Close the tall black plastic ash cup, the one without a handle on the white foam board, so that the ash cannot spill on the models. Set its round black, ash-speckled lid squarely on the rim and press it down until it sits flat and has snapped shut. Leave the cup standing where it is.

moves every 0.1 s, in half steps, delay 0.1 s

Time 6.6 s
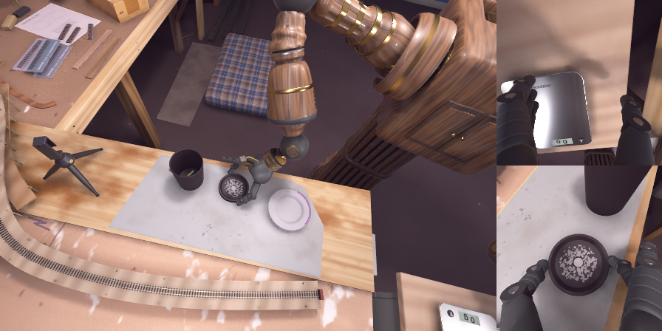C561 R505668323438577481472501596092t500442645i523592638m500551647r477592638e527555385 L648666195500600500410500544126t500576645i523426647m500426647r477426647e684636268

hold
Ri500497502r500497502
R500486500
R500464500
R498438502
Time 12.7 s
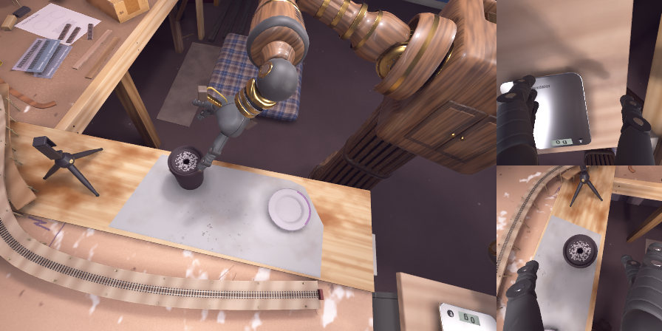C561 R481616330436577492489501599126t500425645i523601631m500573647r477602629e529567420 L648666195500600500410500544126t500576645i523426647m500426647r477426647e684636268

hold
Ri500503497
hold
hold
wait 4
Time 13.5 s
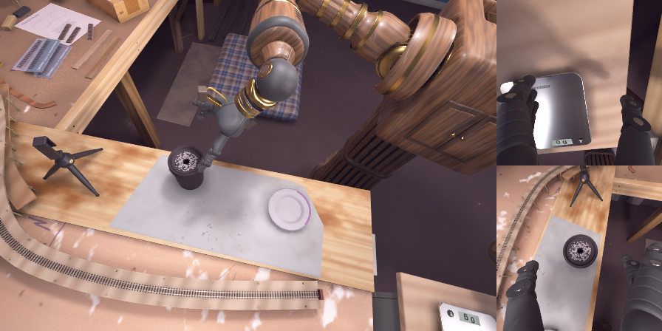C561 R481617330436577492489501599126t500425645i523600631m500573647r477602629e529567420 L648667195500600500410500544126t500576645i523426647m500426647r477426647e684636268

R502498502
hold
hold
hold
hold
hold
hold
hold
R500498500 L498498500
hold
L500500500
hold
hold
L502498502
R502498502 L502498502
hold
R498500502
L496500499
hold
hold
hold
hold
R502500498
hold
hold
hold
hold
hold
hold
R501500496
hold
hold
R500498502
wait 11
R498500502
hold
hold
hold
hold
hold
hold
hold
hold
hold
hold
R503498504
L500498502
L502500500
hold
hold
hold
R500498502
R500498502
R500500502 L498500500
R500500502
hold
hold
hold
hold
hold
hold
R500498502 L500498502
R498500502 L498500500
L498500498
hold
hold
hold
hold
R502498498
hold
hold
hold
hold
hold
R500500500
R501498504
R503498504 L500498502
R502500498 L502500500
hold
hold
hold
R500498502
hold
hold
R500500502
hold
R501498504 L500496502
hold
L496500499
hold
hold
hold
hold
hold
L504500499
hold
hold
hold
hold
hold
hold
hold
hold
L501498504
L501496504
R502498498 L502498500
hold
R500500498 L502502498
hold
hold
L500498502
hold
L498500500
hold
L500498502
hold
R500500502
L498500500
hold
hold
hold
hold
hold
R500500498 L502500500
done
